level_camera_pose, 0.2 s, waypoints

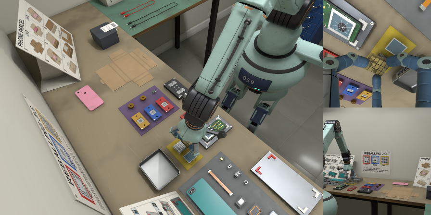R 54 673 331, -8 99 8, -73 0 -68, 36, tips 0 -25 132, 24 13 132, -23 12 133. Base. Camera 1548, -5 81 58, 100 6 0
R513668333492599508427500432036t500500500i500500500m500500500 B500500500

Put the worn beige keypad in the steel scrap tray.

R502668326488599511429499430021t500501499i496499498m505499498
